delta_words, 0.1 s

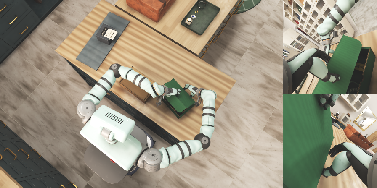R 271 1380 404, -20 98 0, -55 -11 83, 50, tips 12 8 105, 18 70 105, 3 70 105. L 154 1273 356, 15 99 3, -97 16 -20, 50, tips 12 -9 105, 17 -72 105, 3 -71 105. Base. Camera 1444, -4 96 28, 100 4 0

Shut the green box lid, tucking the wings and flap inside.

R right 0 close 1t500500500i500500500m500500500 L left 2 down 10 tipaway 1 cw 1 tipright 8 close 19t500494499i500505500m500502500 B500500500
